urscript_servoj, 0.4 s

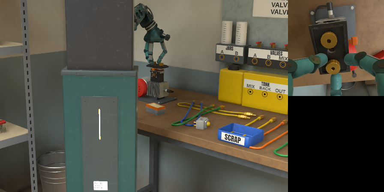R joints 12 31 71 -36 -84 -118, 558 -167 192, 0 0 -100, -24 97 0, 31, tips 0 -24 152, 21 12 152, -20 12 152. Torso joints 818. Base. Camera -1410 -170 505, 97 2 -24, 3 -100 1
servoj([0.2077, 0.5486, 1.2407, -0.6239, -1.4642, -2.0542])
rq_move(202)
set_thumb([0.000, -0.024, 0.152])
set_index([0.021, 0.012, 0.152])
set_middle([-0.020, 0.012, 0.152])
set_torso([0.818])
set_base([0.000, 0.000, 0.0000])

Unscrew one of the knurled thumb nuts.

servoj([0.1963, 0.6935, 0.9660, -0.6989, -1.6467, -1.6206])
rq_move(200)
set_thumb([0.000, -0.024, 0.153])
set_index([0.020, 0.012, 0.153])
set_middle([-0.021, 0.013, 0.152])
set_base([0.000, 0.000, 0.0005])
